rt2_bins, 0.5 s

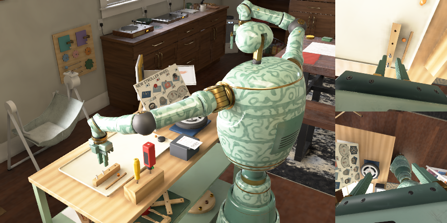R 408 -300 449, 0 0 -100, -74 -67 0, 110. L 365 634 99, 0 0 -100, -96 -29 0, 25. Base. Camera -869 1116 1050, 72 -50 -47, -58 -81 -3

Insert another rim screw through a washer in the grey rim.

0 128 128 128 128 128 128 0 126 134 116 128 129 128 198 128 128 128
